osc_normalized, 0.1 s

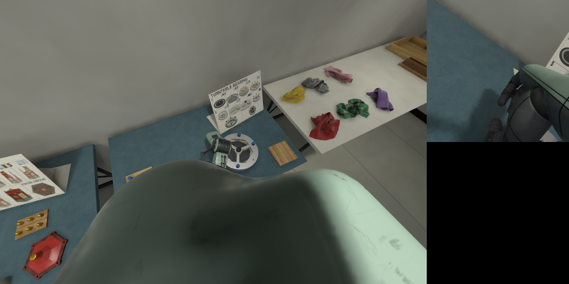R 445 -208 856, 1 0 -100, 98 -21 1, 15, tips 22 33 128, 23 80 131, 8 53 89, -13 48 80. Base. Camera 87 -30 1678, 41 -22 -89, -47 -88 0

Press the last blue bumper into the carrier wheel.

[0.054, 0.132, -0.004, 0.001, -0.002, 0.024, 0.75, 0.000, 0.000, 0.000, 0.000, 0.000, 0.000, 0.000, 0.000, 0.000, 0.000, 0.000, 0.000, 0.000, 0.000, 0.000]
